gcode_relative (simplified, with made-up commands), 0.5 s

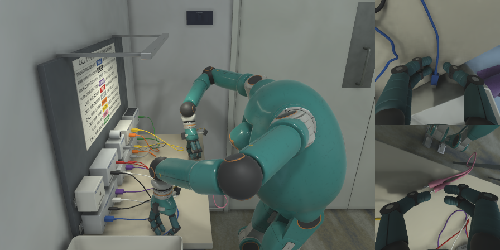R 334 -168 29, -12 30 -94, -36 87 33, 23, tips 0 -20 130, 12 19 131, -12 19 131. L 430 289 17, 0 0 -100, -81 58 0, 21, tips 0 20 146, 12 -18 147, -12 -18 147. Base. Camera 339 1010 682, 2 -93 -38, -100 -2 -1

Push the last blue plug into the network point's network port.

T1 G91 G1 X2.3 Y-1.7 Z-2.7 A2.3 B1.0 C9.7 S22.9
